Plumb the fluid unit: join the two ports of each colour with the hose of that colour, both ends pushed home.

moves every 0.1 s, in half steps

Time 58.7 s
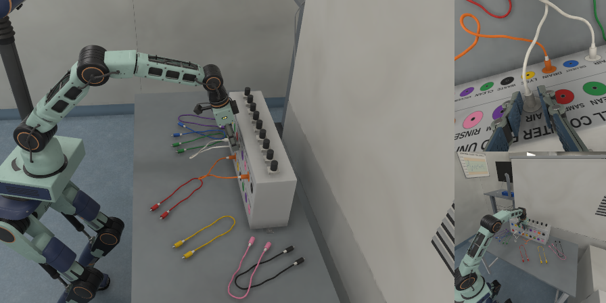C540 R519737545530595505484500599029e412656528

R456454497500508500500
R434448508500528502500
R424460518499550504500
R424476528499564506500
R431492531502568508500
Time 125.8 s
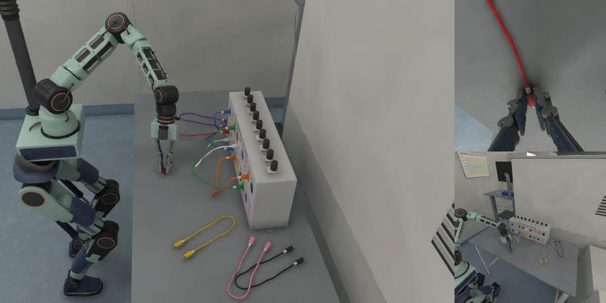C540 R456773551496595469599500488014e408676638

hold
hold
hold
R504468501500496500500
R511434502502490500500e477472497
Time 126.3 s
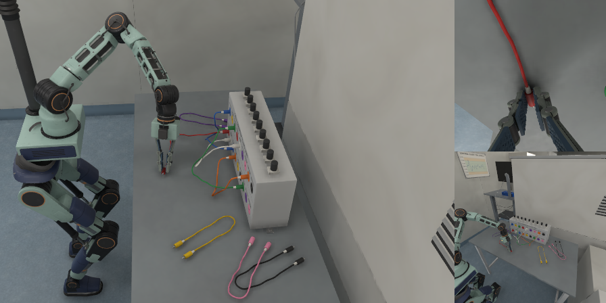C540 R456773551496595469599500489014e407675638

R525416503504468499500
R542418506504446501500
R552430505506432501500
R556444505507428503500
R556452505507428503500e487454439
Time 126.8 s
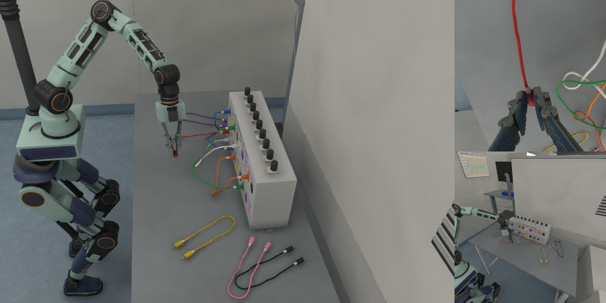C540 R467751552510597476592500538014e399659627

R557456509504428501500e492462442
R559458508502426500500e496468442
R563462507502426500500e502478442
R565468509500428498500
R567472508499428496500
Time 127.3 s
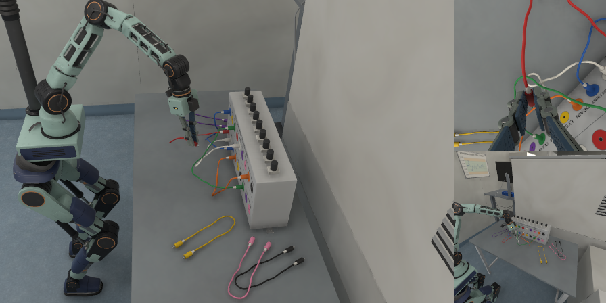C540 R482741554519597487553500585014e399652612

R569478508499428494500
R573482509500428492500
R578490510500440492500
R582494511500454492500e550534467
R572502512501472494500
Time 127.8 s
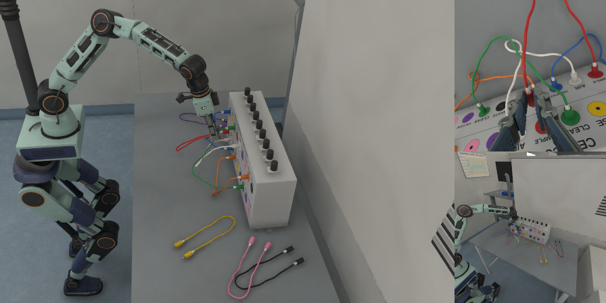C540 R504736557528596503490500600014e409657599

R557506510
R531504504500498498500
hold
hold
hold
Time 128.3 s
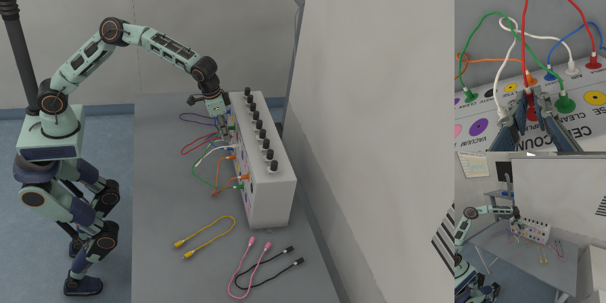C540 R512737558529595504484500599014e414661597

hold
R506498501
R513496501
R515498501
R517500503
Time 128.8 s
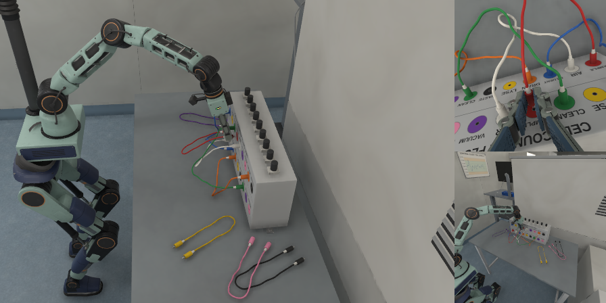C540 R514737558529596504485500599014e416663596

R519500502
R521500504502500498500
R527500504501500494500
R534498507500500492500
R542498507502500489500
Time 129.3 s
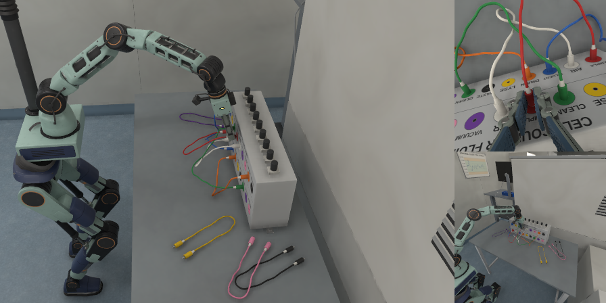C540 R516737559528596505485500599014e419666595

R549498508501500487500
R542498507
R540498508500500488500
R526498507500500490500
R513498503499500494500
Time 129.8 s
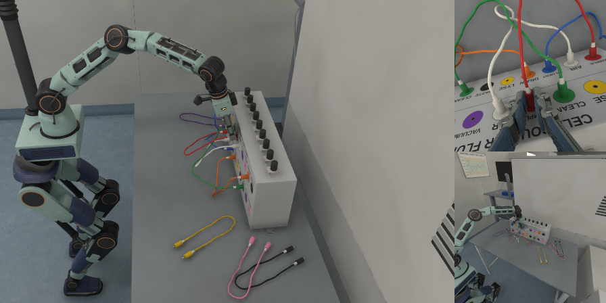C540 R517737559529596505484499599014e419666594

R502498502499500496500
R496498501500500498500
hold
hold
R498498500500500500515
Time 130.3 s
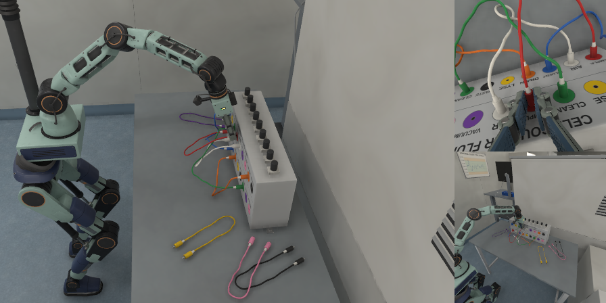C540 R517737559530595505485500599014e418665595

R498500500
R500500500
R498496498
R477474497
R453452491498500502500e466466513
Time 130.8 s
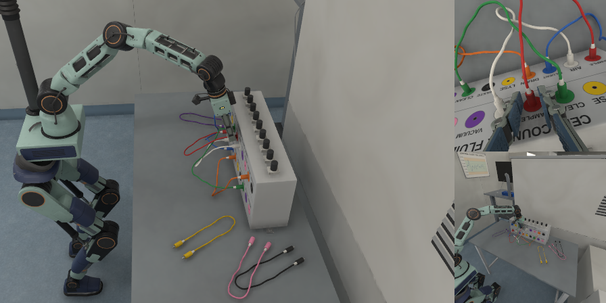C540 R515735558529595505485500599029e416663595

R422446490497504507500e453456518
R405458495499508513500e441450522
R411476535499512513500e436454538
R433494581500516510500e438464554
R456504611500516508500
